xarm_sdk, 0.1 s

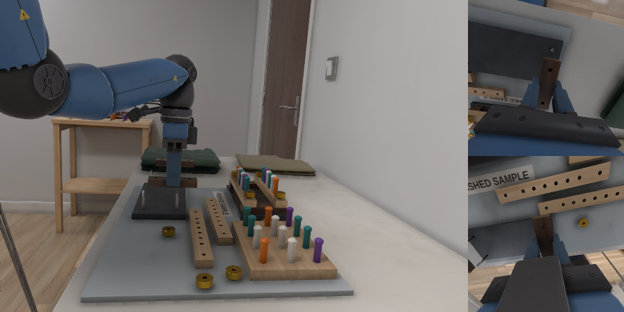R 426 58 878, -1 0 -100, -26 -97 1, 29. L 484 254 877, 0 0 -100, 28 96 0, 29. Base. Camera 232 -641 1067, 43 89 -18, 90 -42 7
right.set_servo_cartesian([425.6, 58.2, 878.0, 179.7, 0.3, -15.2])
right.set_gripper_position(261)
left.set_servo_cartesian([483.8, 254.0, 877.1, 180.0, -0.2, 163.8])
left.set_gripper_position(261)
base.move(0.0, 0.0, 0.0)

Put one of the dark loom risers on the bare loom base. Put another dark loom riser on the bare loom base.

right.set_servo_cartesian([427.7, 61.0, 877.8, 179.9, 0.3, -16.0])
right.set_gripper_position(0)
left.set_servo_cartesian([483.6, 254.1, 877.0, 179.9, -0.1, 163.6])
left.set_gripper_position(0)
